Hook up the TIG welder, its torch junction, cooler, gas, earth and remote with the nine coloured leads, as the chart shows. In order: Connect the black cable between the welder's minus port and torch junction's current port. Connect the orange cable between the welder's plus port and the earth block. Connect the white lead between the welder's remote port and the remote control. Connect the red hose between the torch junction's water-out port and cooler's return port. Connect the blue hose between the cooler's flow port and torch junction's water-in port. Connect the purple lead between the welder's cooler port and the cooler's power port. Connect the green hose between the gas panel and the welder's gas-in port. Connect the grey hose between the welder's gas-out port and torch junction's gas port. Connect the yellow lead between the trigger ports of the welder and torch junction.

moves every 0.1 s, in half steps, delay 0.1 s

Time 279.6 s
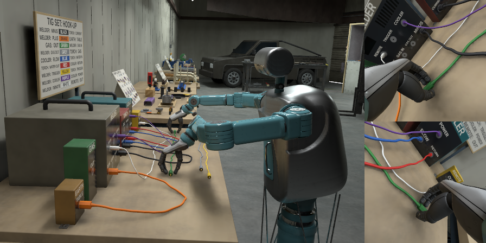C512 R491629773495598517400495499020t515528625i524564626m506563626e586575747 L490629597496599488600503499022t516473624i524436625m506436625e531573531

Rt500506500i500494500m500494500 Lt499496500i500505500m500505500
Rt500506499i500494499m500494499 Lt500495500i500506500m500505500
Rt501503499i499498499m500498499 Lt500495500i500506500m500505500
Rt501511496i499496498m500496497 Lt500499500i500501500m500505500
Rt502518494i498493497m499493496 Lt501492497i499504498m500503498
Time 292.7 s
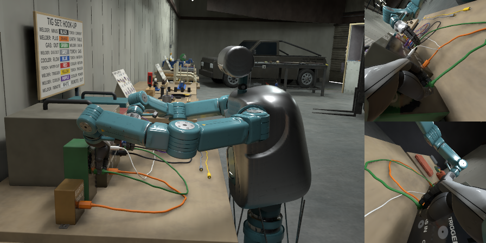C512 R450603591485597479502479402010t515533624i524558625m507558626e495583678 L432606533489599501496500400010t516466624i524442626m506441626e500568493

L481500496
L482502498t499476490
L485500497
L487500498
L486500500
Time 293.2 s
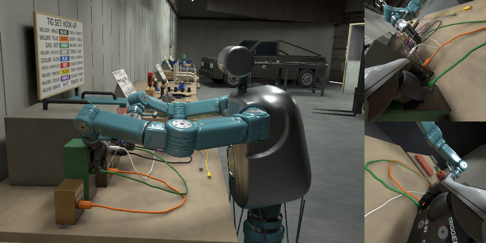C512 R450603591485597479502479402010t515533624i524558625m507558626e495583678 L430606533490599501495500400010t519466624i524441626m506441626e498567496

Lt499475490i498515494m499514493
hold
hold
hold
L494500498
L500500500
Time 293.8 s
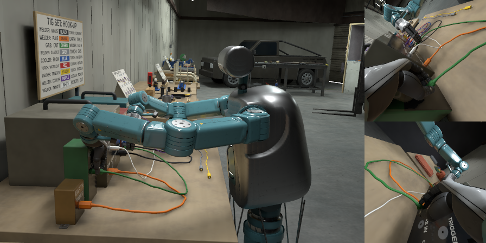C512 R450603591485597479502479402010t515533624i524558625m507558626e495583678 L430606533490599500495500400010t520466624i526441626m507441626e498567497

L503500499
L504498501
L504498501
L504498501
hold
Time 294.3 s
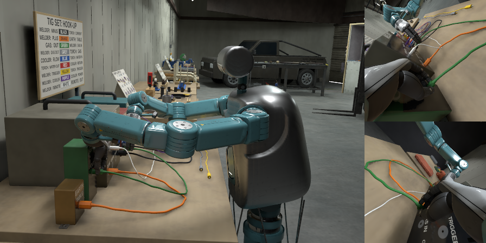C512 R449603591485597479502479402010t515533624i524558625m507558626e495584678 L430606533489599500496500400010t518467624i525442626m506441626e499568495

Lt501474489m499513493
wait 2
R498512496 Lt500486495i498507497m500507497
R493528493 L506496499t499500500i500501500m501500500
R489548488500498500500 L510486500t500501500i500499500m500499500
R486558485 L517472500t500501500i500498500m500498500
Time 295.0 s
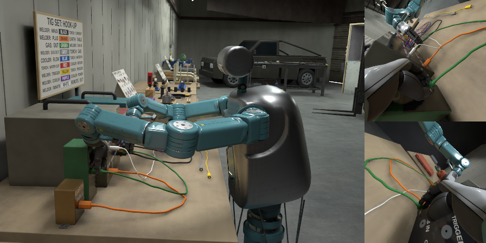C512 R448607590485597479502479402010t515533624i524558625m507558626e495585677 L431606533489599500496500400013t518468624i525441626m507440626e500568494

R484556484499498502500 L531458497t501501500i500498500m499498500
R482546488 L549450495t499505500i500493500m500494500
R481528492 L568444493t498507500i499491500m500492500e544480450
R481510496 L579446494e553480447
R484500499 L580456497t498503500e552486453
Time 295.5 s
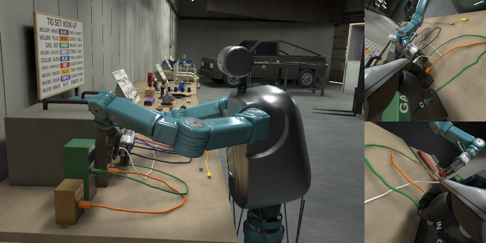C512 R444619587485596478503479402010t515533624i524558625m507558626e495591672 L443594532488599500496499400026t517474624i524433626m506433626e507564486

R487500501502500501500 L573466497
R492500502 L554478499
L534486499
L514494500
hold
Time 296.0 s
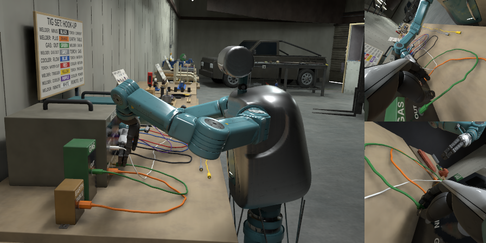C512 R442618587485597479504479402010t516533624i524558626m507558626e495590670 L458586531488599500496500400029t515475624i524431626m506431626e517562477

hold
Rt501519494i498490496
hold
hold
R501502503
R508502503
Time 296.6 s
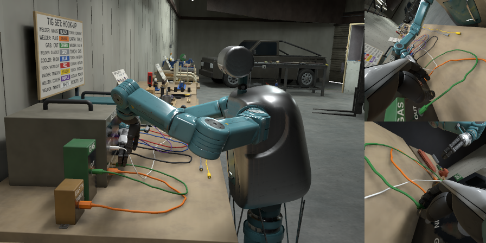C512 R442618587485597479504479402010t516533625i525558625m507558625e495590670 L458586531489599500496500400029t515475624i524431626m506431626e518562477

R509500501
hold
hold
hold
R499502502
R499502502499500502500
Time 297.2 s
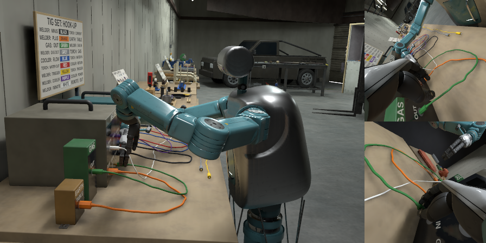C512 R443619587484597479503479402010t514532625i524558625m507558626e495590671 L458587531489599500496500400029t515475624i524431626m506431626e518562477

R494500501
R488500499
R491500499
hold
hold
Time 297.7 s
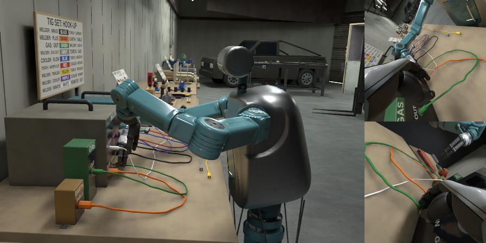C512 R442619587484596479503479402011t515532625i524558625m507558625e495590670 L458586531489599500496500400029t515475624i524431626m506431626e518562477

R496498499
R493498500
hold
hold
hold
Rt502526490i497488495m499489495
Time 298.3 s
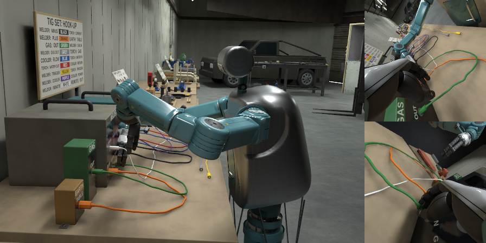C512 R441619587484596479503479402011t515532625i524558625m507558625e495590670 L458586531489599500496500400029t515475624i524431626m506431626e518562477

R496502499t502527489i497487495m499488494
R492502502
R488502504t502527489
R486502503501502503500
R486502503
R485502504501502503500
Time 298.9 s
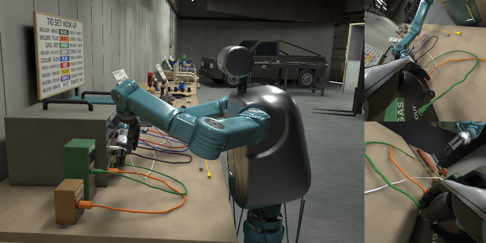C512 R440619588483596479503479402010t515533624i524558625m507558625e495590669 L458586531489599500496500400029t515475624i524431626m506431626e518562477

R483502503
R481502504501502503500
R478502504499502504500
R481502504
R483502503t501527489m499487494
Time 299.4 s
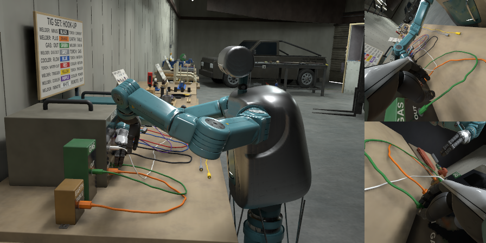C512 R438619587482596479503479402010t518533624i525559626m507558625e494589668 L458586531489599500496500400029t515475624i524431626m506431626e518562477

hold
R486500503501500498500
hold
hold
R493500503501498496500
R499500502500498493500
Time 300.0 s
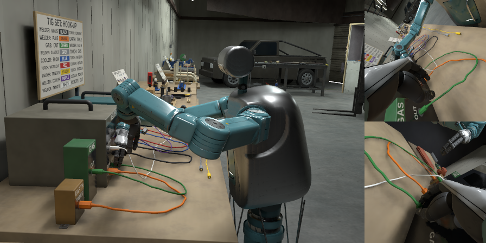C512 R437619587480596479503479402010t519533624i525559625m508558625e495590668 L458586531489599500496500400029t515475624i524431626m506431626e518562477

R503500502
R504500501502498494500
R506500502
R507498500
hold
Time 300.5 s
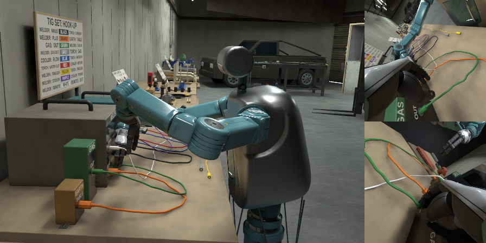C512 R438619588482596479502479402010t516533624i524558625m507558626e494589668 L458587531489599500496500400029t515475624i524431626m506431626e518562477

hold
Rt502521492i498490496m498490495 L504500505500494500500
Rt501507498i499497499m499496499 L504500512500488500500
R512486503t500499500i500501500m501500500 L507500522501478503500
R520470506t500499500i500501500m501501500e498486520 L507500529501472503500
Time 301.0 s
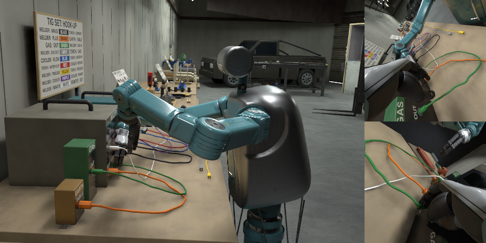C512 R438619588483596479503479402012t516532625i524559625m506559626e494589668 L458587533489599500502500400029t515475624i524431626m506431626e518562476

R536452510t501499500i500502500m501502500e501482537 L510500536499466502500
R553444515t500496500i500505500m500507500e504482547 L508500537499464502500
R572442515t500492500i500509500m499510500 L508500537501462503500
R584444519t499494500m499508499 L508500537501462503500
R582454537499506497500 L508502537501462503500
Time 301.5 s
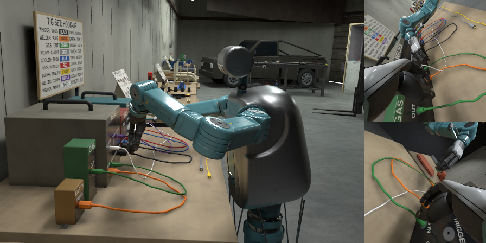C512 R452605591483596479503479402025t516527625i524566625m507567626e495586678 L460587542488599495534499406030t515475624i524431626m506431626e521561475

R571466559499514497500 L510502538501464503500
R548478582501520496500 L509500540502464501500e489484509
R526486600502526494500 L510500538502462501500e483482515
R511492607503530495500 L508500537501462503500e478484519
R507494609502530497500 L508502537501462503500e473486522
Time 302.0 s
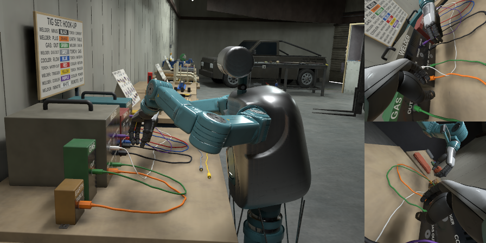C512 R466598611482597483485480403029t515525625i524569625m507569625e504584699 L463587552488599491564501423030t515475624i524431626m506431626e518558477

R507492607502530497500 L508502537501462503500e469482527
R507492607502530494500 L508500537501462503500e465480534
R507492607502530494500 L508500537502462501500e462480537
R507494609502528497500 L507502539500462500500e457476548
R506494608502528497500 L507502539499462502500
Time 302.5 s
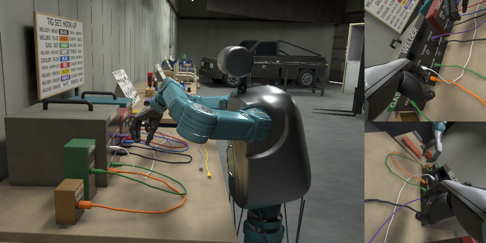C512 R467596640481598489459482411029t515525625i524569625m507569625e522580719 L465587562490599488586502450030t515475624i524431626m506431626e510553484

R507492607502530497500 L510500538501464503500
R507494607503530495500 L508500537501464503500
R507492607503530495500 L507500536501462503500
R506492608502530497500 L508502535499464502500
R506492608502530497500 L506502531499470502500
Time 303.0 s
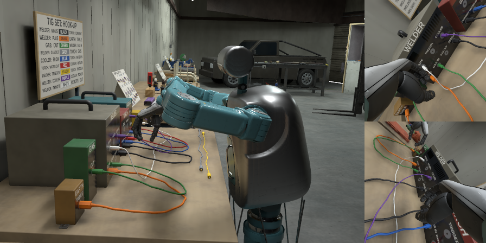C512 R469594669482598496435485425029t515525625i524569625m507569625e543573731 L467588572493599485598504482030t515475624i524431626m506431626e499548500

R506492608502530497500 L504500522499478502500e484480545
R507494607502530497500 L503500514502486501500e495478528
R507492607502530497500 L503500507e501484513
R507494607503530495500
R507492607503530495500
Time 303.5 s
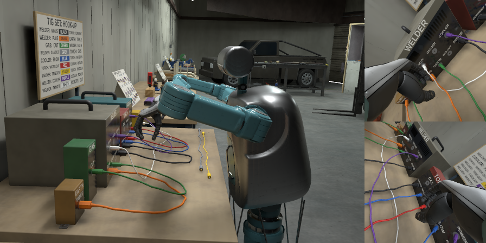C512 R471592698485599502417489445029t515525625i524569625m507569625e561565734 L468588576494599484600505496030t515475624i524431626m506431626e495543509

R507492609502530497500
R506492608502530497500
R507494607502530497500
R507492607504530498500
R506492608504530498500
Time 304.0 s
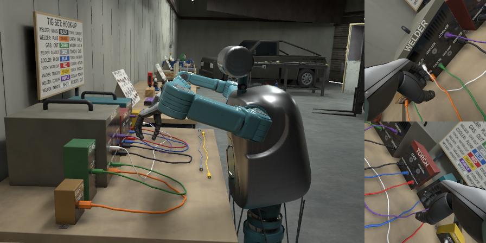C512 R473590727490599507405492470029t515525625i524569625m507569625e569560734 L468588576494599484600505496030t515475624i524431626m506431626e495543509

R506492608502530497500
R505494605503530495500
R505494598503528495500
R504494585504526498500
R503496563503518499500
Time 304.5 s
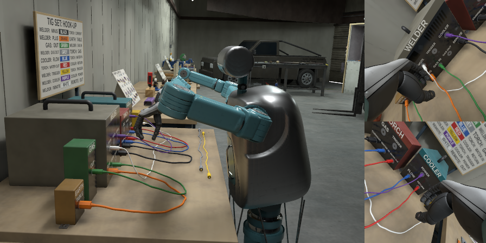C512 R475588754496599511400496496029t515525625i524569625m507569625e567561734 L468588576494599484600505496030t515475624i524431626m506431626e495543509

R502498540501512498500
R501498520
hold
hold
hold
hold
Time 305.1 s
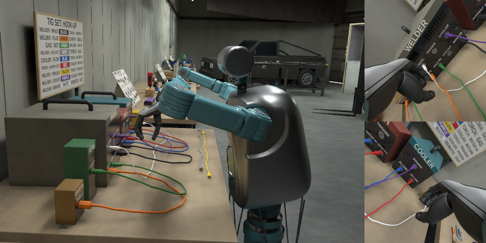C512 R475588762497599512400497503029t515525625i524569625m507569625e564563734 L468588576494599484600505496030t515475624i524431626m506431626e495543509

B499499500
B494496500
B485490500
B475483500
B465477501
R501500503 B458472501
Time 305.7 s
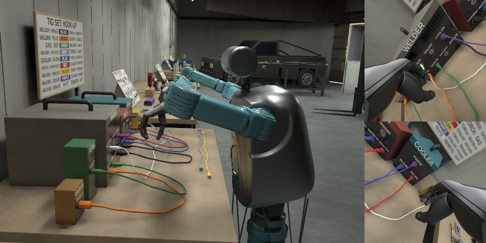C512 R482588766497599512400497503029t515525625i524569625m507569625e571563738 L474588580495599484600505496030t515475624i524431626m506431626e502543513

B453469500
B450467500
B449466501
B450467501
B454470501
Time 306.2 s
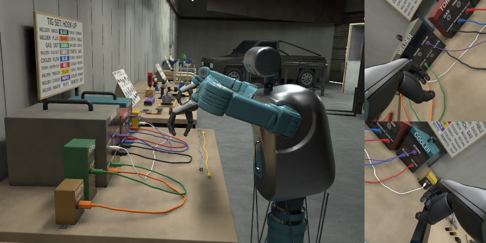C512 R508588782497599512400497503029t515525625i524569625m507569625e597563755 L502588596494599484600505496030t515475624i524431626m506431626e529543529

B460474500
B468479500
B477484500
B487491501
hold
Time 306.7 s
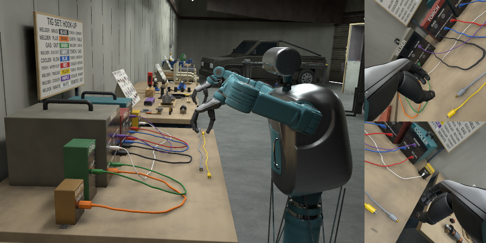C512 R530588795497599512400496503029t515525625i524569625m507569625e618563768 L523588609494599484600505496030t515475624i524431626m506431626e550543542

hold
hold
hold
hold
hold
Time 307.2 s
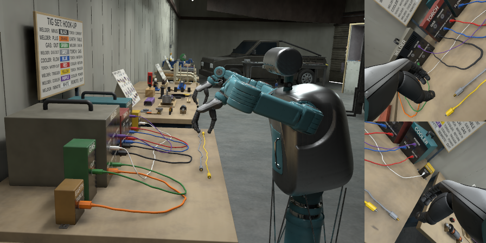C512 R530588795497599512400497503029t515525625i524569625m507569625e619563768 L524588609494599484600505496030t515475624i524431626m506431626e551543542

R500516500 L499516502
R499536502 L499536502
R499562502 L496562502
R499580502 L493580503
R499588502 L495588504
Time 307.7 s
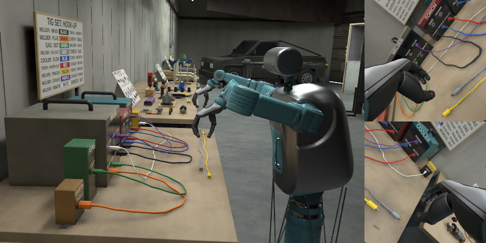C512 R530595795497599512400497503029t515525625i524569625m507569625e621562768 L524595610494599484600505496030t515475624i524431626m506431626e550547543

R499582504 L496582502e489540505
R499564502 L497562501500502500500
R499540502 L499540502
R500518500 L499520502
R500506500
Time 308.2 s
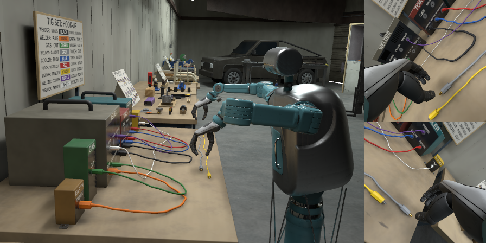C512 R529613796497599512400497503029t515525625i524569625m507569625e622562768 L523613610495599484600505496030t515475624i524431626m506431626e547556544

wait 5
R498500499 L499500497
hold
hold
hold
R499512494 L501512506t500497500i500503499m500502499
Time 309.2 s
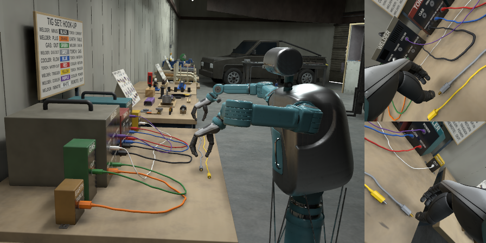C512 R529614796497599512400497503029t515525625i524569625m507569625e622562768 L522614610494599484600505496030t515475624i524431626m506431626e547557544

R499526487502502501500 L499526512t500493499i499505499m500504499
R499542480 L499540519t500498500i500502500m500502500
R497548476 L499548523500498500500
R498548482 L499550516m500499500e490524525
R500542490 L499542509
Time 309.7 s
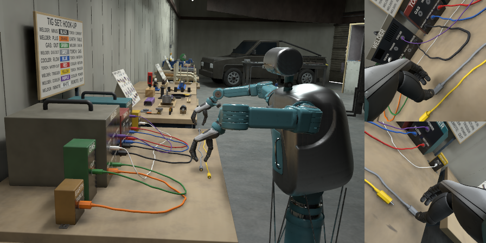C512 R529622792497599513400496504029t515525625i524569625m507569625e623562768 L522622614495599484600505496023t515472624i524434625m506434625e545562548

R502534494 L501530503
R499524497 L502524501
L500514500
R500504500
hold
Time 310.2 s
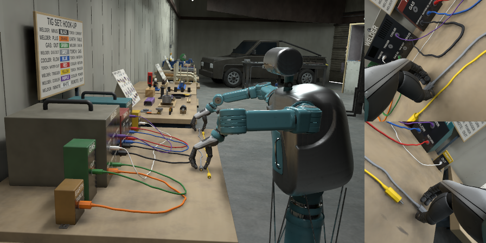C512 R529629790497599513400496504029t515525625i524569625m507569625e621564768 L522629615495599484600505497025t515473624i524433626m506433625e545566550

hold
Rt500506500i500495500m500496500 Lt500495500i500506500m500505500
hold
Rt500506500i500494500m500496500 Li500506500m500505500
Rt500506500i500494500m500495500 Lt500495500i500506500m500505500
Rt500506500i500494500 Li500506500m500505500
